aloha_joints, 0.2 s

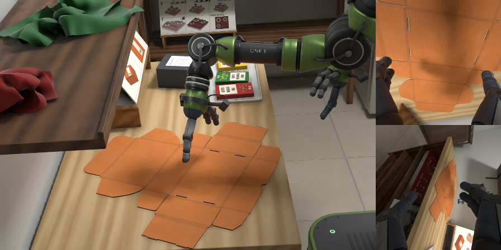R joints -64 -36 114 -7 -55 17, 251 34 92, 58 69 -44, 28 34 90, 84, tips 0 -51 146, 12 50 147, -12 50 147. L joints -13 18 74 -39 -85 -100, 594 179 94, 0 0 -100, 41 91 0, 126, tips 0 91 135, 12 -90 136, -12 -90 136. Torso joints 744. Base. Camera 574 1436 912, 3 -85 -52, -100 1 -8
[-0.222, 0.315, 1.299, -0.685, -1.480, -1.751, 1.00, 0.000, 0.091, 0.135, 0.012, -0.090, 0.136, -0.012, -0.090, 0.136, -1.121, -0.632, 1.996, -0.126, -0.960, 0.301, 0.66, 0.000, -0.051, 0.146, 0.012, 0.050, 0.147, -0.012, 0.050, 0.147, 0.744, 0.000, 0.000, 0.000]

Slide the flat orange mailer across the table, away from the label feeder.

[-0.227, 0.314, 1.302, -0.688, -1.484, -1.748, 1.00, 0.000, 0.091, 0.135, 0.012, -0.089, 0.137, -0.012, -0.089, 0.137, -1.118, -0.638, 1.998, -0.125, -0.953, 0.298, 0.67, 0.000, -0.051, 0.146, 0.012, 0.050, 0.147, -0.012, 0.050, 0.147, 0.744, 0.005, 0.025, -0.025]
